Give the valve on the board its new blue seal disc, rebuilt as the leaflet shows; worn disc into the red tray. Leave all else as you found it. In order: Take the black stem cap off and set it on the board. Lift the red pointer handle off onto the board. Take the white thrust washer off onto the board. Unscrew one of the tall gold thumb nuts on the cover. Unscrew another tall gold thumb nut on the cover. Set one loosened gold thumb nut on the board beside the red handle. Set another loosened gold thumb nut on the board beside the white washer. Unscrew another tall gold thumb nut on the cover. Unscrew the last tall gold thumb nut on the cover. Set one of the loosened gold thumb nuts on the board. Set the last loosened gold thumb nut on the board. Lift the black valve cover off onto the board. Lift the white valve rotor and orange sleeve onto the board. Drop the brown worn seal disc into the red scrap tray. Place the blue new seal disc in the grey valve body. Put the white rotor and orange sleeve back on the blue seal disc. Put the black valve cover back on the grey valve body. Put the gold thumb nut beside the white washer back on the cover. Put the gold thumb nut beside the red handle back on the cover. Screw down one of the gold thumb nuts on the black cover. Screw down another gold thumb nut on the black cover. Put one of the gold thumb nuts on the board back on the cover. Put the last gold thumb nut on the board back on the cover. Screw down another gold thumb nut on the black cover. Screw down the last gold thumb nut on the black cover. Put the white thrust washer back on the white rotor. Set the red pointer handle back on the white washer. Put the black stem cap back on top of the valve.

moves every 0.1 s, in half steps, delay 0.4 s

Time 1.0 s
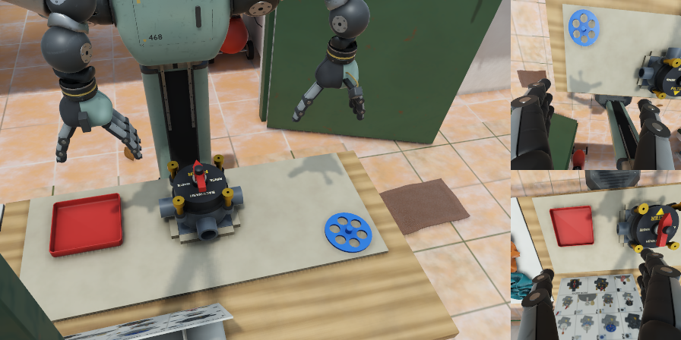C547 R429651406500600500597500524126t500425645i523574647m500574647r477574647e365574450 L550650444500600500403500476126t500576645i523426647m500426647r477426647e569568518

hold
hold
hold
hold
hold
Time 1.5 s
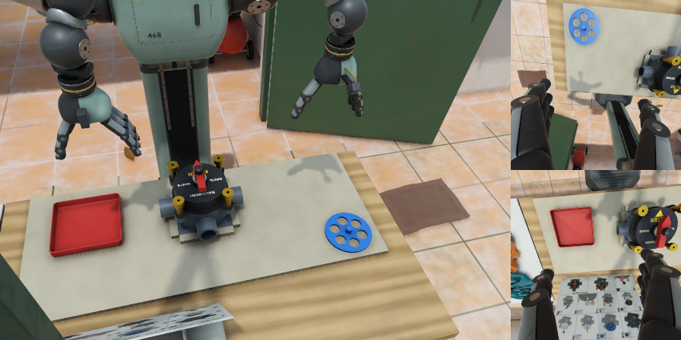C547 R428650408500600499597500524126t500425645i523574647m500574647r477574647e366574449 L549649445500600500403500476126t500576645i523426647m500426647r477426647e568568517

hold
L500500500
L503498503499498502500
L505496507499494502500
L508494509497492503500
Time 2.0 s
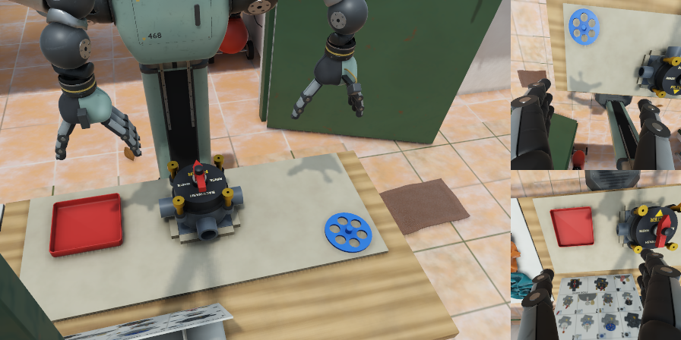C547 R428650408500600499597500524126t500425645i523574647m500574647r477574647e366574449 L549649445500600499403500476126t500576645i523426647m500426647r477426647e569568517

L511492509495490503500e505498515
L513492509493488505500e507498522
L514492512495486506500e510502525
L517492515493482508500e512506529
L519490514492480509500e516508536
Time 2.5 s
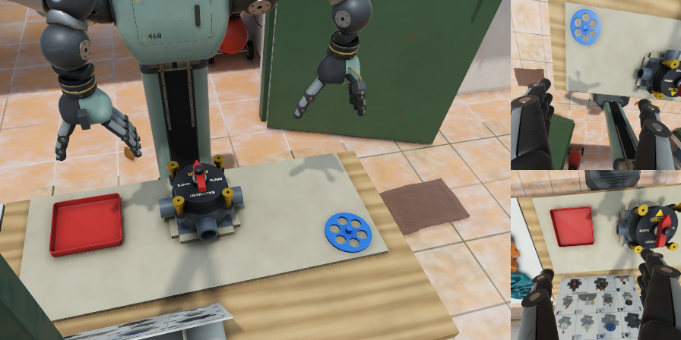C547 R428650407500600499597500524126t500425645i523574647m500574647r477574647e366574449 L550649446498600498404498472126t500576645i523426647m500426647r477426647e570569519

L520490517491478511500e517510539
L518492519492476512500e518512543
L520492520492474515500e520518544
L518494519491472516500e520520547
L517496520493470517500e520524550
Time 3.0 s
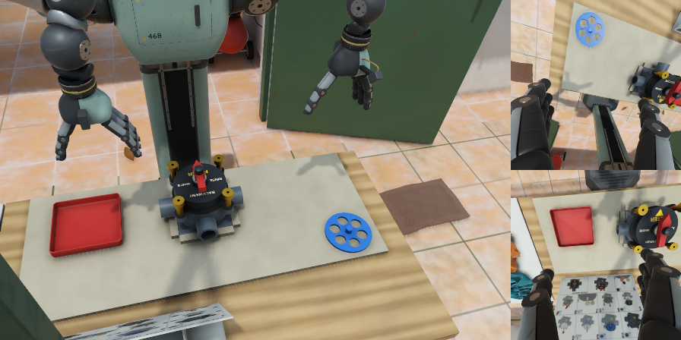C547 R428650407500600499597500524126t500425645i523574647m500574647r477574647e366574449 L556646449491599490411487456126t500576645i523426647m500426647r477426647e575571531

L516496522494468519500e520530550
L516500522494466522500e520534550
L516502522496464523500e520538550
L513504522497462524500e518540546
L511508521500460527500e518546543
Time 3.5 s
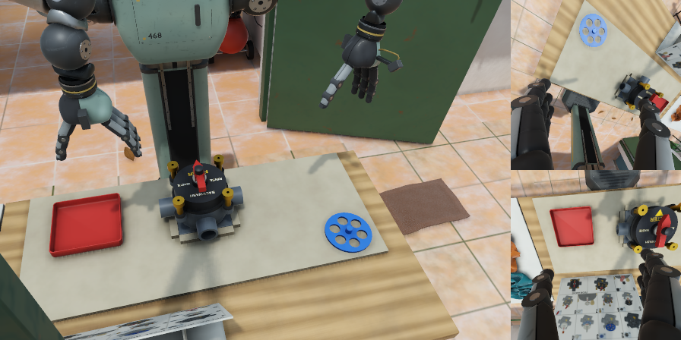C547 R428650408500600499597500524126t500425645i523574647m500574647r477574647e366574449 L560645453481596480427472437126t500576645i523426647m500426647r477426647e579575543

L508512518502458528500e516548536
L505516515505458531500e516552530
L498518511506460532500e516554525
L492520509509460532500e514554518
L483520504512462535500e515558510
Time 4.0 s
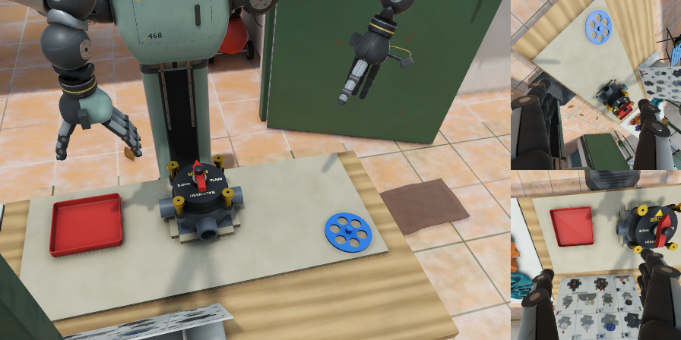C547 R428650408500600499597500524126t500425645i523574647m500574647r477574647e366574449 L564647458468589468462457418126t500576645i523426647m500426647r477426647e585587556

L474520499514466536500e514560502
L466522494515468537500
L458520490516472536500e513562488
L449518485518476534500e511560475
L441514483521478534500e512558468
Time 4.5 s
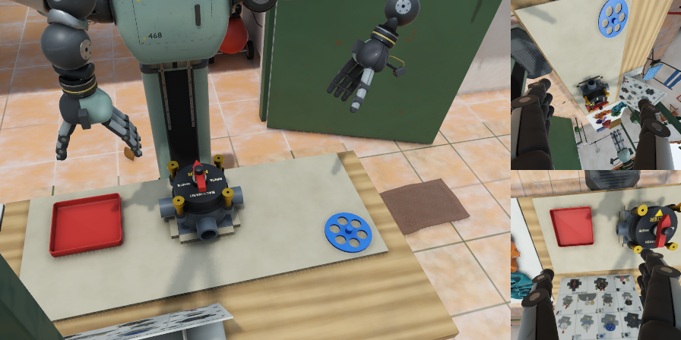C547 R428650408500600499597500524126t500425645i523574647m500574647r477574647e366574449 L562653459453579460513462409126t500576645i523426647m500426647r477426647e590607563

L432512480523482534500e509564460
L425506476525486532500e508556448
L422502477527488529500e508546440
L418500478529490525500e506536436
L415498481530492521500e500530433
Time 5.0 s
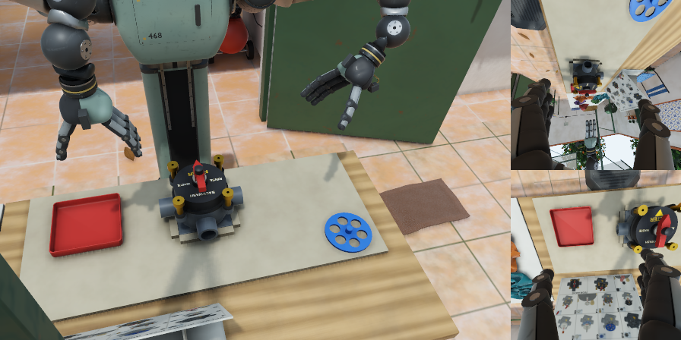C547 R428650408500600499597500524126t500425645i523574647m500574647r477574647e366574449 L550657455439569461541486410126t500576645i523426647m500426647r477426647e593619560

L414494483531494516500e499518425
L413494487533496513500e495506424
L416492490533496508500e492494424
L419494495534496503500e492486421
L423494499534494498500e487482424
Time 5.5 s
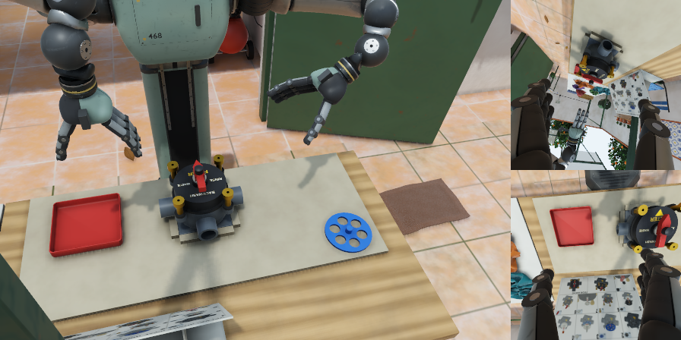C547 R428650407500600499597500524126t500425645i523574647m500574647r477574647e366574449 L528658449426561472550521416126t500576645i523426647m500426647r477426647e594630545

L429496502532494494500e484472427
L434498506532492488500e481458430
L442500508532490485500e477454435
L451502510529490483500e478452440
L461504511526488480500e474448448
